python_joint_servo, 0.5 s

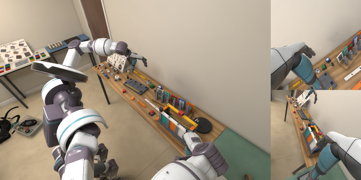R joints 72 122 -49 116 141 -57 -56, 430 -568 343, 0 0 -100, 71 70 0, 119, tips 21 -14 152, 30 130 154, 6 130 154. L joints 136 55 -98 117 73 -69 59, 715 167 346, 1 -4 -100, -99 14 -1, 119, tips 21 14 152, 30 -130 154, 6 -130 154. Torso joints 442. Camera 105 -689 1065, 39 62 -68, 78 -61 -11
right.servo_j([1.251, 2.130, -0.862, 2.017, 2.453, -0.987, -0.981])
right.gripper.move(0.119)
right.move_thumb(0.021, -0.014, 0.152)
right.move_index(0.030, 0.130, 0.154)
right.move_middle(0.006, 0.130, 0.154)
left.servo_j([2.375, 0.959, -1.706, 2.037, 1.275, -1.204, 1.027])
left.gripper.move(0.119)
left.move_thumb(0.021, 0.014, 0.152)
left.move_index(0.030, -0.130, 0.154)
left.move_middle(0.006, -0.130, 0.154)
torso.move(0.442)

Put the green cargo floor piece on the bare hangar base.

right.servo_j([1.253, 2.132, -0.860, 2.017, 2.454, -0.988, -0.981])
right.move_middle(0.006, 0.130, 0.155)
left.servo_j([2.538, 0.922, -1.933, 2.049, 1.278, -1.127, 1.111])
torso.move(0.441)
